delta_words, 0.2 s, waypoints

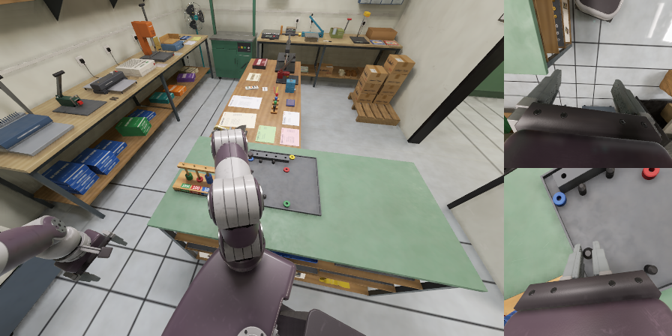R -23 723 565, 25 82 52, 90 1 -44, 20. L -452 590 119, 0 100 0, -32 0 -95, 94. Base. Head -65 50. Camera 802, 0 77 64, 100 0 0

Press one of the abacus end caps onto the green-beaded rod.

R left 35 up 41 near 1 tipnear 1 ccw 1 close 20 L right 0 B500500500
